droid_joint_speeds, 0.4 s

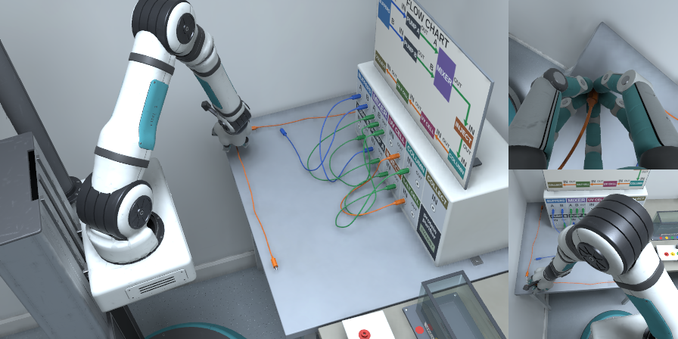R joints -43 41 119 109 25 -40, 395 442 50, 5 58 -81, 93 -33 -18, 11, tips 0 -14 144, 14 -4 144, 8 11 144, -8 11 144, -12 -4 144. Torso joints 714. Camera 163 -771 1170, 16 68 -72, 94 -33 -10

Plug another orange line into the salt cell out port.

[0.00, -0.14, 0.07, -0.16, -0.15, 0.23, 1.00, 0.000, 0.022, -0.011, -0.029, 0.010, -0.018, -0.017, -0.026, -0.020, 0.018, -0.024, -0.018, 0.027, 0.009, -0.020, 0.000]
